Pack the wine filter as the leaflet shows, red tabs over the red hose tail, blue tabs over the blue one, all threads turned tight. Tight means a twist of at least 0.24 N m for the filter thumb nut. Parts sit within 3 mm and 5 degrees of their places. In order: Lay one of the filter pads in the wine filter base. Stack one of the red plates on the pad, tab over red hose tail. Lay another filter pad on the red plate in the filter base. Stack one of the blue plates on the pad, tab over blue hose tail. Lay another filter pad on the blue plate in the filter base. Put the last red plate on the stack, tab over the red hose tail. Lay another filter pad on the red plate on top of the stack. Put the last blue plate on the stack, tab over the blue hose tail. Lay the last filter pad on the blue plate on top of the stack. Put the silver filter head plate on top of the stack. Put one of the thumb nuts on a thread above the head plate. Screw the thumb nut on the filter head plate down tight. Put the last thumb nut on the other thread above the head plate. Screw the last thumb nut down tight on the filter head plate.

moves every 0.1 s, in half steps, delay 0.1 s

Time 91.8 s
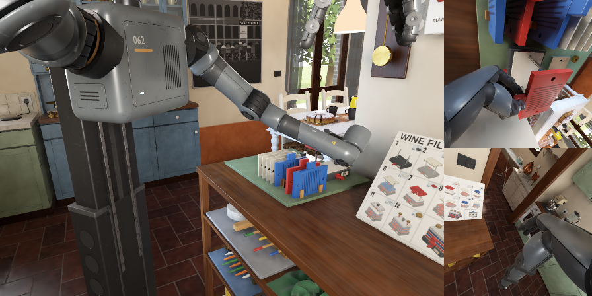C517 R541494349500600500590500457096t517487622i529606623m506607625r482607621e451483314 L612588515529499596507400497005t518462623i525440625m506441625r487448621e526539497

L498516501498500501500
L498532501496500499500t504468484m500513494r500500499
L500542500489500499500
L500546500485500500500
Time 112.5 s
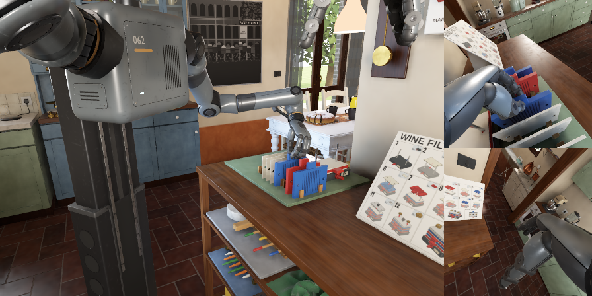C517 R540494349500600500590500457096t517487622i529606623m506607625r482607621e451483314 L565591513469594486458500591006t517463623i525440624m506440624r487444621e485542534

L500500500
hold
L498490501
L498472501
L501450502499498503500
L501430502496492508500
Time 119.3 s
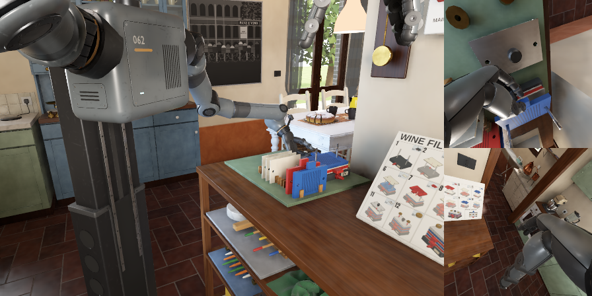C517 R540494349500600500590500457096t517487622i529606623m506607625r482607621e451483314 L595601551575515435505402483011t517465623i525438625m506437624r487443621e483541534

R499500498 L494492506512516484500t500501500m500502500r500497500
L495492506521526475500t500501501m500502501r500495500
L494488508527536466500
L492486507530538463500t500501501
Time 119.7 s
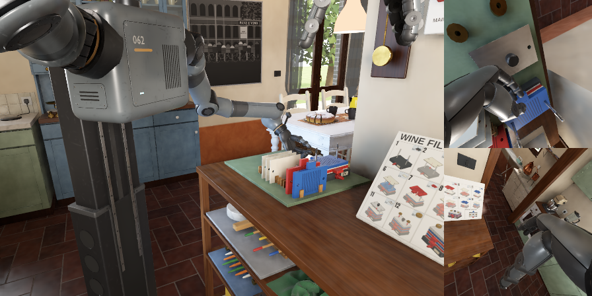C517 R540494349500600500590500457096t517487622i529606623m506607625r482607621e451483314 L592599553568513428491404474012t517467623i525438625m506438624r486441621e482541535

L489484505532540461500
L486484502532540461500
L485482500532540461500
L484484497532540463500
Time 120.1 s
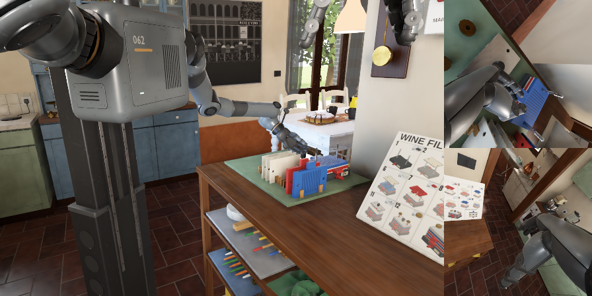C517 R540494349500600500590500457096t517487622i529606623m506607625r482607621e451483314 L589596554549515414456419461013t517468624i525438625m506439625r486438621e484541535

L484482497532540463500
L482482495532540463500
L479482494532540461500
L478484490532542461500
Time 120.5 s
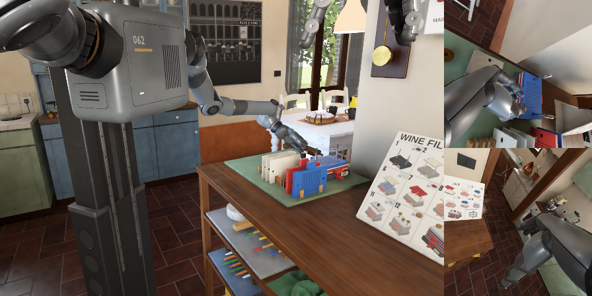C517 R540494349500600500590500457096t517487622i529606623m506607625r482607621e451483314 L585592553527526407425446463013t517468624i525438625m506439625r486438621e485540535

L477482486532542463500
L475482487532540463500
L472484486530540463500
L473484481530542461500
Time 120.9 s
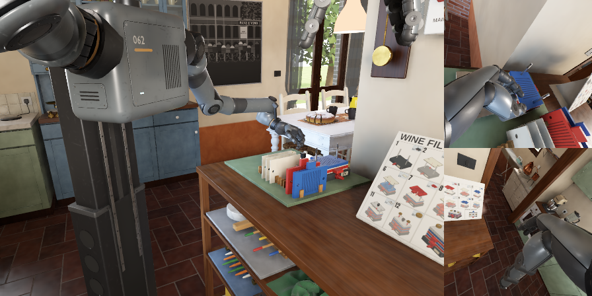C517 R540494349500600500590500457096t517487622i529606623m506607625r482607621e451483314 L579589550509543410405478480013t517468624i525438625m506439625r486438621e485540535

L473484479530542461500
L470488478530540463500
L468488478530540463500
L468488477530542461500
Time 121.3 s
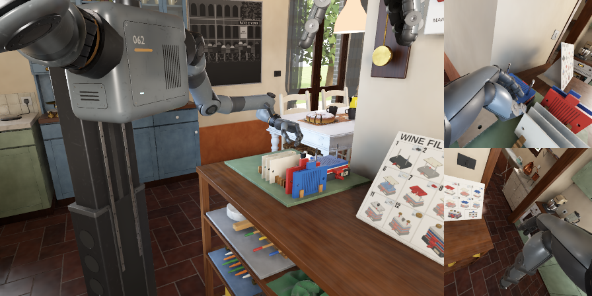C517 R540494349500600500590500457096t517487622i529606623m506607625r482607621e451483314 L573587547498562422401508509013t517468624i525438625m506439625r486438621e482541536

L467490475530542461500e471502503
L468494472530540461500e469502501
L468496472530540461500
L468500472530542461500
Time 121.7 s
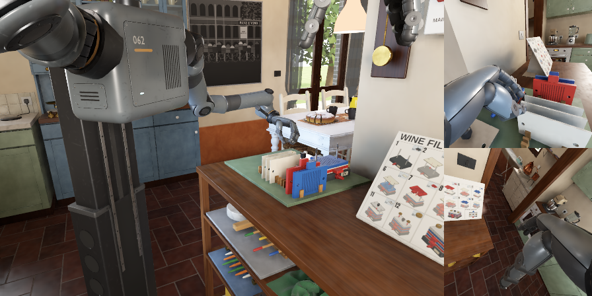C517 R540494349500600500590500457096t517487622i529606623m506607625r482607621e451483314 L566585542497579439414529542013t517468624i525438625m506439625r486438621e476541536

L469506474528542462500
L474512477528540462500
L479518479527536464500
L485520486523530472500
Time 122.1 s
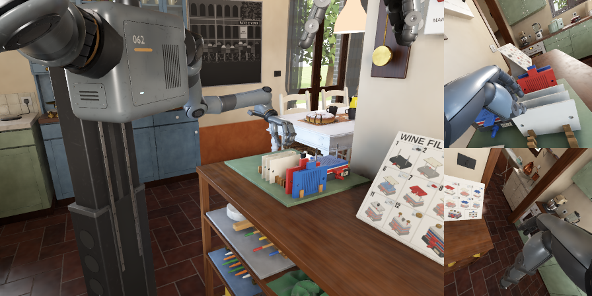C517 R540494349500600500590500457096t517487622i529606623m506607625r482607621e451483314 L560587537507590458442538572013t517468624i525438625m506439625r486438621e469543534

L491516492515520481500
L497510497507510489500
hold
L500500500
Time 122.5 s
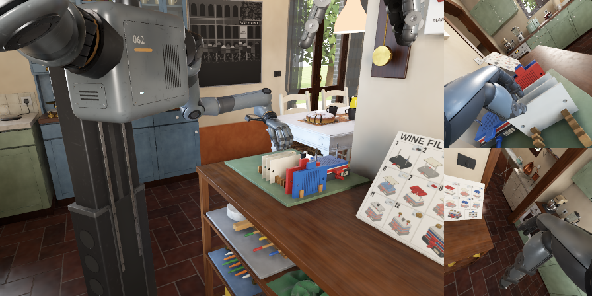C517 R540494349500600500590500457096t517487622i529606623m506607625r482607621e451483314 L558590535516593468460536584013t517468624i525438625m506439625r486438621e467544533

hold
hold
L498504501
L497508503
L497512503
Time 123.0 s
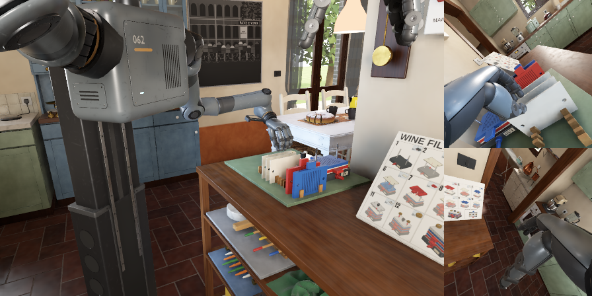C517 R540494349500600500590500457096t517487622i529606623m506607625r482607621e451483314 L558591535516593467461536584013t517468624i525438625m506439625r486438621e467544533

L498512501
L500512500
L500510500
L500510500
